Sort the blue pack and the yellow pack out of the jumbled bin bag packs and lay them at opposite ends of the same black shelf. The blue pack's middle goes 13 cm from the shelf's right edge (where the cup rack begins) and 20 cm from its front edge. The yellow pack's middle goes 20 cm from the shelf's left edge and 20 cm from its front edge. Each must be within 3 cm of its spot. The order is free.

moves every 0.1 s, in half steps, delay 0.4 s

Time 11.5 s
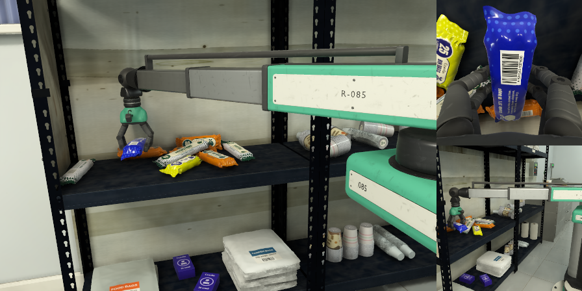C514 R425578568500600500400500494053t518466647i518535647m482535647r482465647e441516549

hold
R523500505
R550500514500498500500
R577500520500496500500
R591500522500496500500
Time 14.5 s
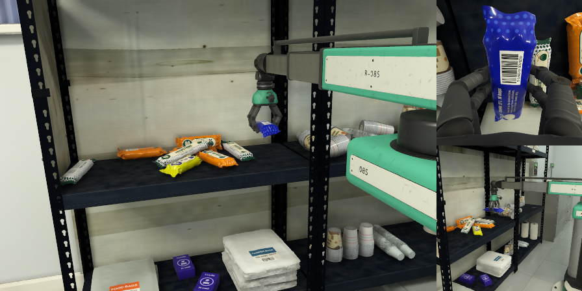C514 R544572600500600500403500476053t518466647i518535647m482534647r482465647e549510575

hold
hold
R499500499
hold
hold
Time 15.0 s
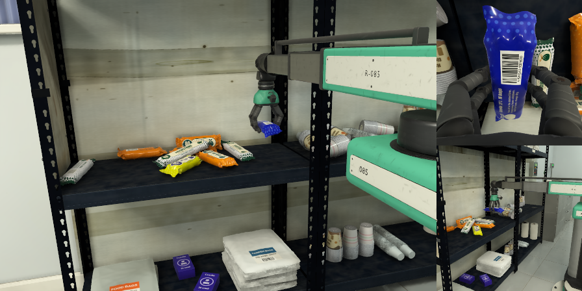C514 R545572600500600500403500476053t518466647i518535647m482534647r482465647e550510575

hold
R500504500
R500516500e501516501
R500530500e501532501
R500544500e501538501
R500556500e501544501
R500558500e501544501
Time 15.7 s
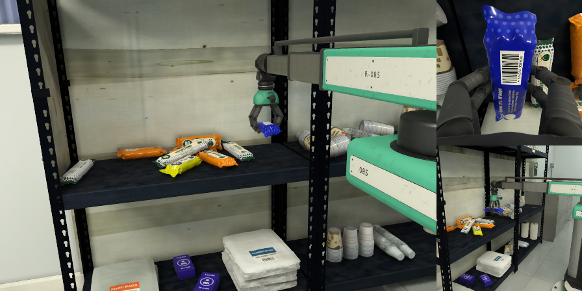C514 R544573600500600500403500476053t518466647i518535647m482534647r482465647e550511575

R500556500e501542501
R500556500e501542501
R500556500e501542501
R500552500e501542501
R500542500e501542501
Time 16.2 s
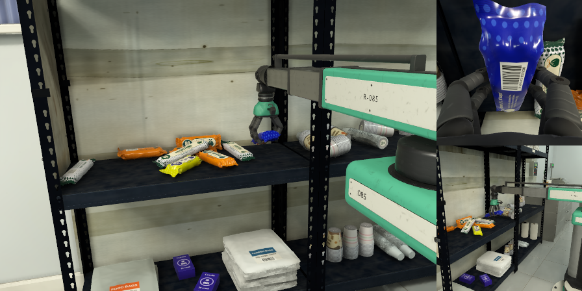C514 R544584600500600500403500476048t518468647i518532647m482534647r482465647e550521575

R500524500e501524501
R500506500
hold
hold
hold
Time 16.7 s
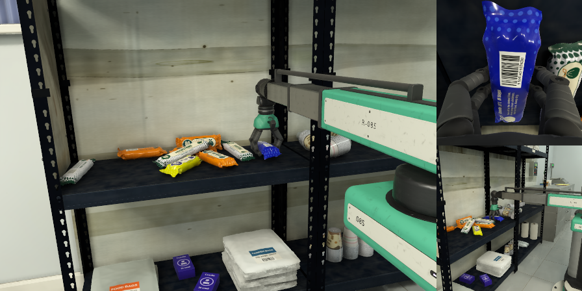C514 R544596600500600500403500476048t518468647i518532647m482533647r482466647e550534575

Rt500491500i500508500m500508500r500492500
Rt500486500i500510501m500510501r500491501
Rt500486499i500510500m500509500r500491500
Rt500492500i500508500m500508500r500492500
Ri500507499m500507499r500493499
Rt500499500
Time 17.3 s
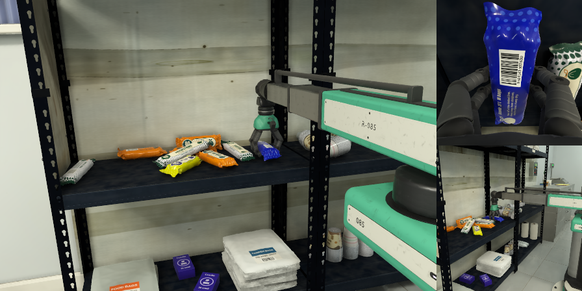C514 R544596600500600500403500476051t518466647i518534647m482534647r482466647e550534575

hold
hold
hold
hold
hold
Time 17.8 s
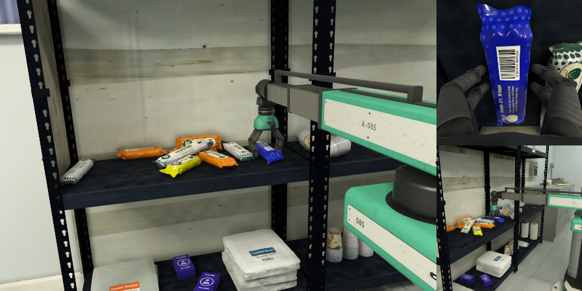C514 R544596600500600500403500476078t518452647i518547647m482547647r482453647e550534575

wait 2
R501498501
R501488501e501488501
R500472500e501472501
R500456500e500462500
R500446500e500456500
R500442500e500456500
R500444500e500458500
R500444500e500458500
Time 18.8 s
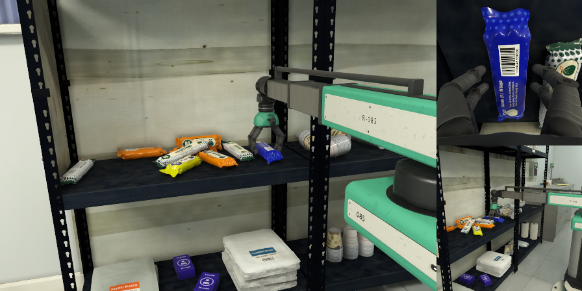C514 R545592600500600500403500476079t518452646i518548647m482548647r482452647e550532575

R500450500e501458501
R500462500e501462501
R500480500e500480500
hold
hold
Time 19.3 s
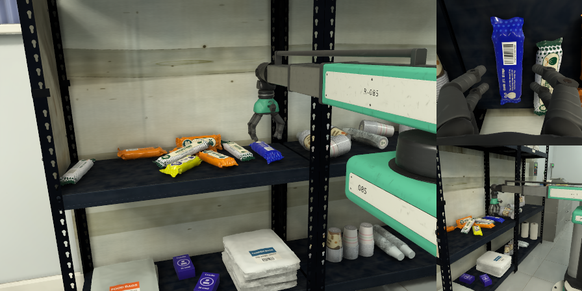C514 R545579600500600500403500476079t518452646i518548647m482548647r482452647e550519575

hold
hold
R480500489500506500500
R455500478500512500500
R429500467500518500500
R413500461500522500500
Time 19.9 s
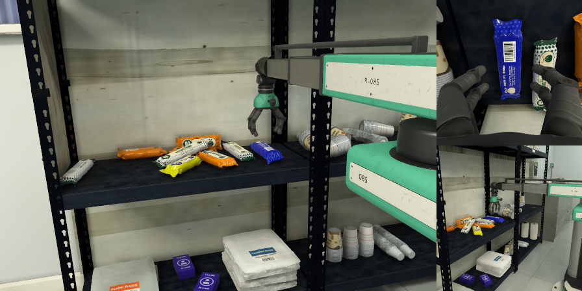C514 R545575600500600500403500476079t518452646i518548647m482548647r482452647e550514575

R406500457500524500500
R408500456499524501500
R408500456499526501500
R408500458500526500500
R406500457500524500500
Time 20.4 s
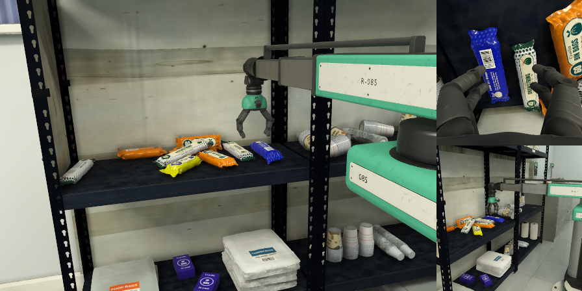C514 R530575593500600500401500489079t518452646i518548647m482548647r482452647e537514569

R408500458501524501500
R408500458500524503500
R409500457499524501500
R408500456500524500500
R406500457500524500500
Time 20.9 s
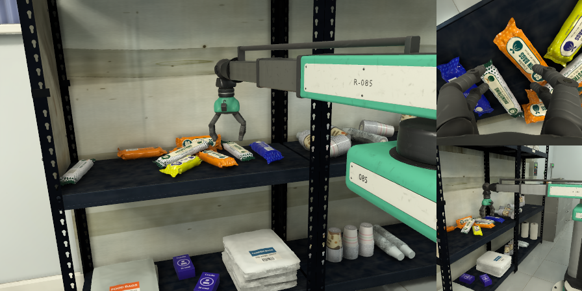C514 R504575581501600500401501513079t518452646i518548647m482548647r482452647e514514558

R409500460499524501500
R416500461499522501500
R439500471500516500500
R464500483500510500500
R483500492
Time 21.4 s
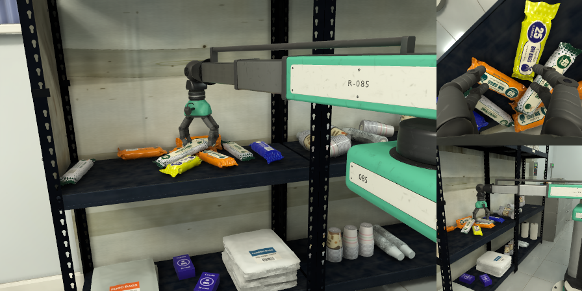C514 R479575568501600500407500536079t518452646i518548647m482548647r482452647e492514547

hold
hold
hold
hold
hold
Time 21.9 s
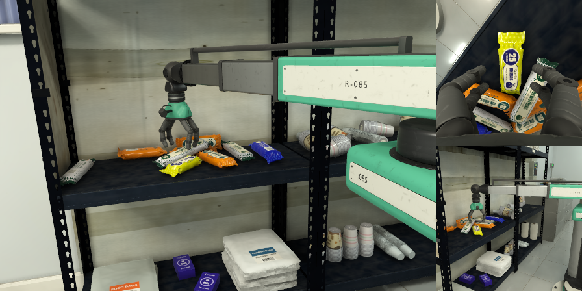C514 R464575562501600500412500548079t518452646i518548647m482548647r482452647e479514541

R500510500e501510501
R500524500e501524501
R500540500e501536501
R500552500e500542500
R500556500e500544500
R500556500e500542500
R500556500e500542500
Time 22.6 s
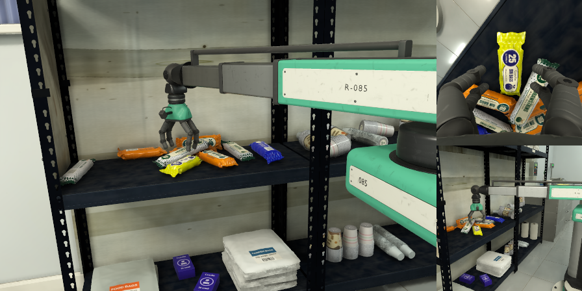C514 R464578562500600500412500548079t518452646i518548647m482548647r482452647e479516541

R500554500e500542500
R500546500e500542500
R500528500e501528501
hold
hold
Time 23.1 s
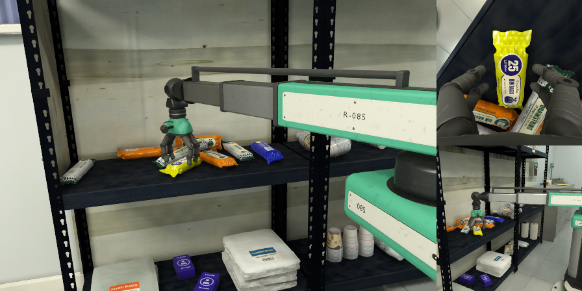C514 R464590562500600500412500548079t518452646i518548647m482548647r482452647e479529541

hold
hold
Rt500513500i500490500m500490500r500510500
Rt500515500
Rt500514500i500490500m500490500r500510500
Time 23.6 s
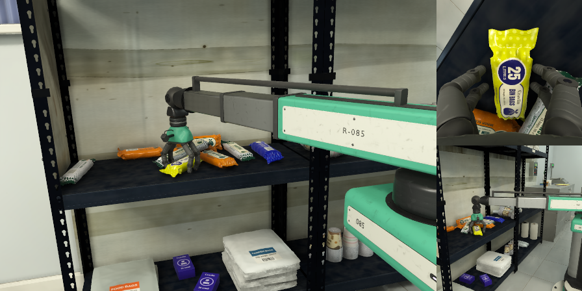C514 R464596562500600500412500548079t518452646i518548647m482548647r482452647e479535541

Rt500510500i500492500m500492500r500509500
Ri500492500m500492500r500508500
Ri500492500m500492500r500508500
Ri500492500m500492500r500507500
Ri500492500m500492500
Ri500492499
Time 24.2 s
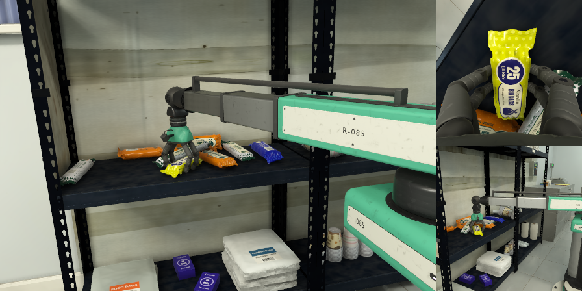C514 R464596562500600500412500548055t518467647i518538647m482538647r482463647e479535541

Rm500493499r500506499
Ri500493499
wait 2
R500496500
R500482500e500482500
R500466500e500466500
R500452500e500458500
R500444500e500456500
R500442500e500456500
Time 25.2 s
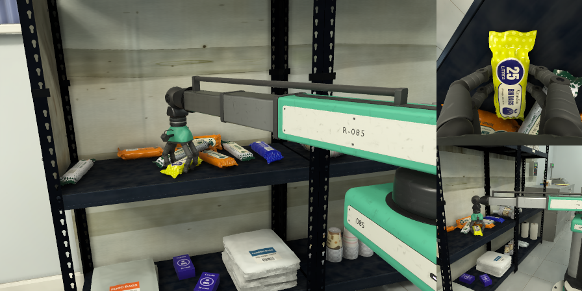C514 R464596562500600500412500548050t518469647i518534647m482533647r482466647e479535541

R500444500e500458500
R500446500e500458500
R500456500e500458500
R500472500e500472500
hold
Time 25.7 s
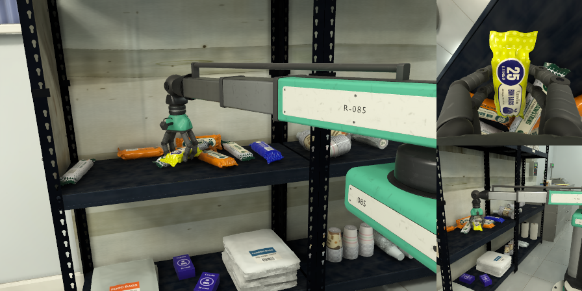C514 R464585562500600500412500548049t518469647i518534647m482533647r482466647e479523541

hold
hold
hold
hold
hold
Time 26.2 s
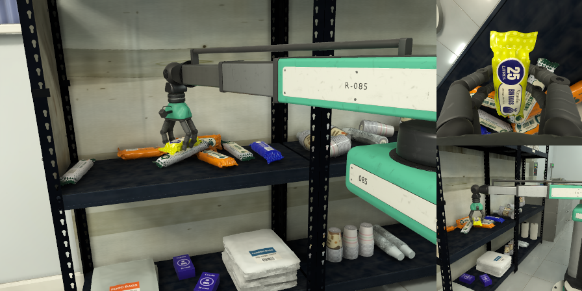C514 R464576562500600500412500548049t518469647i518534647m482533647r482466647e479515541

R476500502500492500500
R446500505500484500500
R417500508500474500500
R400500508500468500500
R393500510500466500500
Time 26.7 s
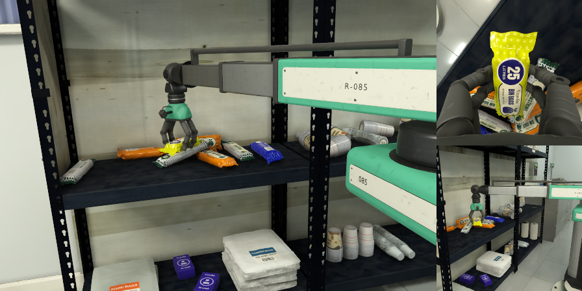C514 R464576562500600500412500547048t518469647i518534647m482533647r482466647e479515541

R391500509500464500500
R391500509501464501500
R394500509501466501500
R397500508499466501500
R403500508499468501500
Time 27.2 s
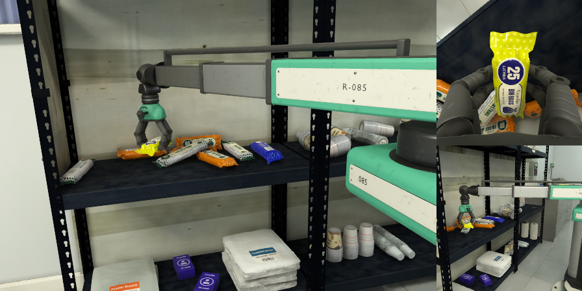C514 R438576564501600500402501521048t518469647i518534647m482533647r482466647e458515545

R427500506500476500500
R456500503500486500500
R480500501501494501500
hold
hold
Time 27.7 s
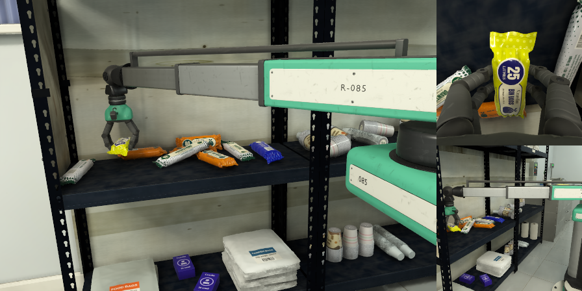C514 R410576566500600500401500490048t518469647i518534647m482533647r482466647e430515548

hold
hold
hold
hold
R500510500e500510503
R500528500e500528503
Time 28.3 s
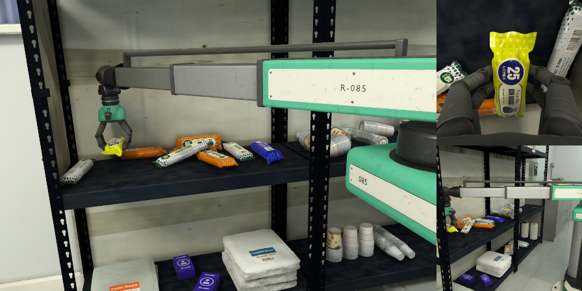C514 R406576566500600500401500485048t518469647i518534647m482533647r482466647e424515548

R500544500e500540503
R500552500e499544501
R500558500e499544501
R500556500e499542501
R500556500e499542501
R500548500e500542500
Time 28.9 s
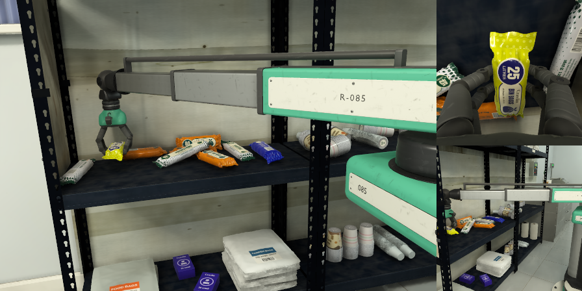C514 R406582566500600500401500485048t518469647i518534647m482533647r482466647e425520548

R500532500e500534500
hold
hold
hold
R500500500
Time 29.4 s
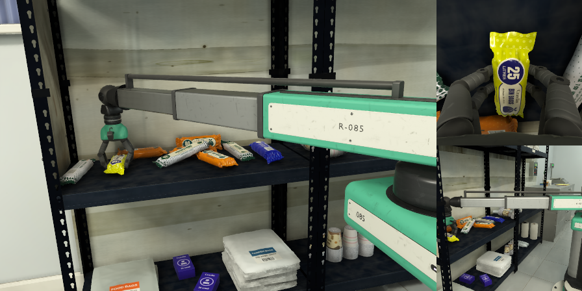C514 R406594566500600500401500485048t518469647i518534647m482533647r482466647e424533548

hold
Rt500487499i500509500m500509500r500491500
Rt500486500
Rt500486500i500509500m500509500r500491500
Ri500508500m500508500r500492500
Ri500506499m500507499r500494499
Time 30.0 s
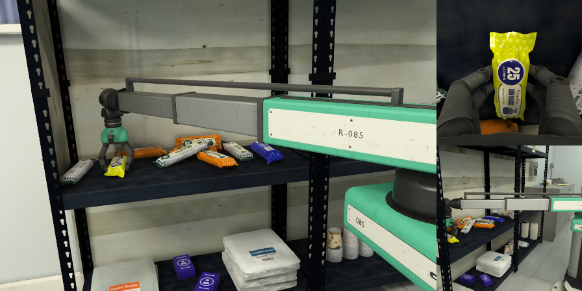C514 R406596566500600500401500485048t518470647i518533647m482533647r482467647e425534548

hold
hold
Ri500501500m500501500
hold
hold
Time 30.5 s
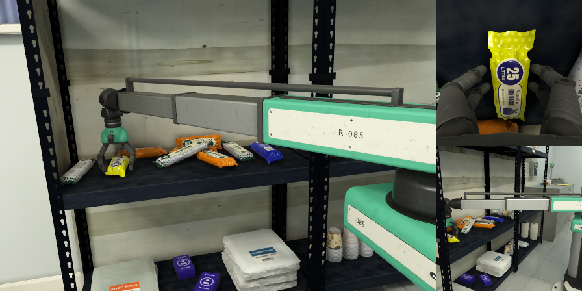C514 R406596566500600500401500485076t518453647i518545647m482545647r482454647e425534548

R500500500
R500492500e500492503
R500476500e500476503
R500460500e499462501
R500448500e499456501
R500442500e499456501
R500444500e499458501
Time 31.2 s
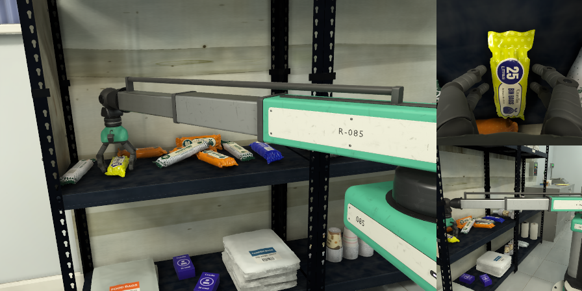C514 R406595566500600500401500485079t518453647i518548647m482548647r482453646e425534548

R500444500e499458501
R500446500e499458501
R500458500e499458501
R500476500e499476501
R500494500
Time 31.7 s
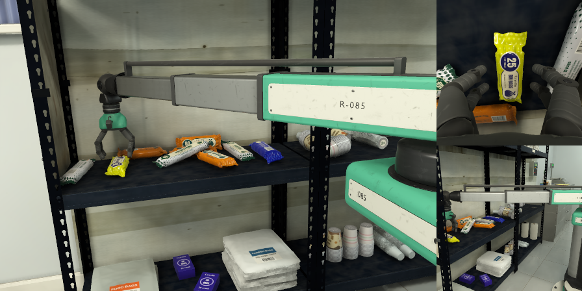C514 R406582566500600500401500485079t518453647i518548647m482548647r482453646e425522548

hold
hold
hold
R515500484t500493499i500507500m500507500r500493500
R533498468t500489499i500510500m500510500r500489500
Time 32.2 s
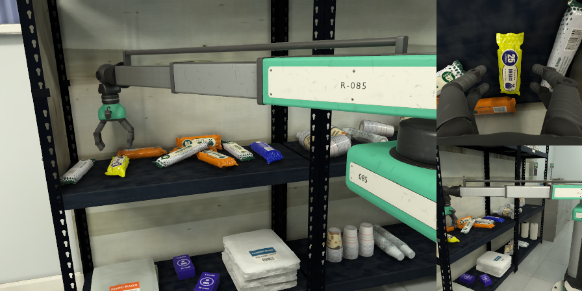C514 R406575566500600500401500485079t518453647i518548647m482548647r482453646e425514548

R550498451i500509500m500509500r500491500
R563500441t500495500
R567500434
R567502434
R567502434
R567500436
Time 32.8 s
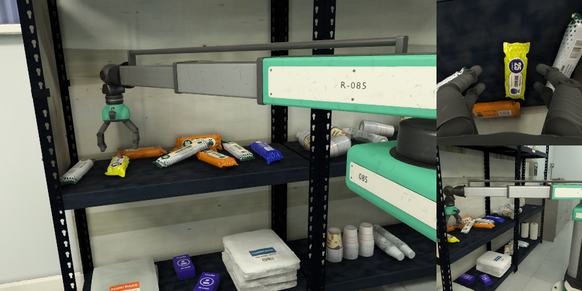C514 R413575560500600500401500485097t518443646i518556647m482556647r482444647e431514542

R564498437
R560498441
R543500456
R526502475
R512502490
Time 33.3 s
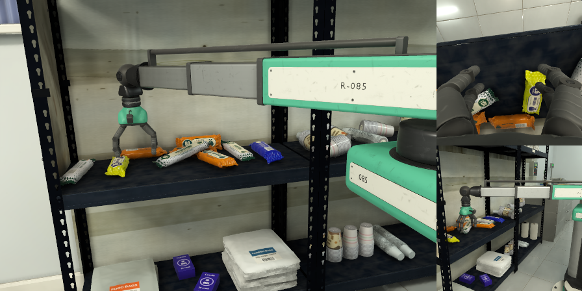C514 R432576541500600501401500485100t518442646i518557647m482557647r482443647e450514524

hold
hold
hold
hold
hold
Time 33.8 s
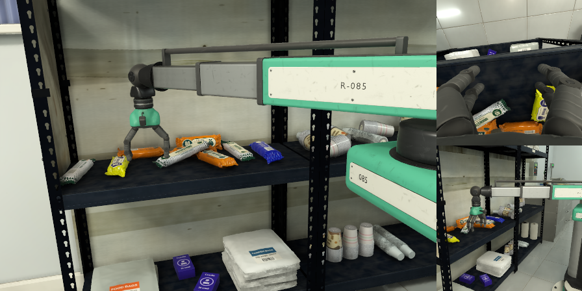C514 R442575531500600501401500485100t518442646i518557647m482557647r482443647e461514514

hold
hold
hold
hold
hold
